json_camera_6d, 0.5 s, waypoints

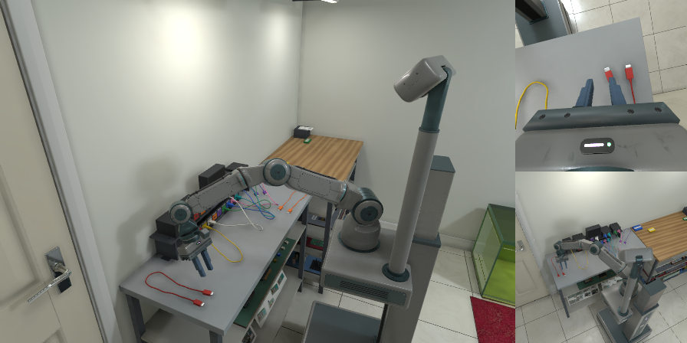R -178 340 1083, 35 92 18, -54 36 -76, 27. Base. Camera 848, 0 -91 -42
{"arm": {"position": [-0.178, 0.340, 1.083], "rotation": [0.764, -0.169, -0.623, -0.540, 0.361, -0.760], "gripper": 0.027}, "base": [0.000, 0.000, 0.000]}

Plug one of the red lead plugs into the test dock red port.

{"arm": {"position": [-0.187, 0.384, 1.074], "rotation": [0.864, -0.257, -0.432, -0.309, 0.407, -0.860], "gripper": 0.027}, "base": [0.000, 0.000, 0.000]}
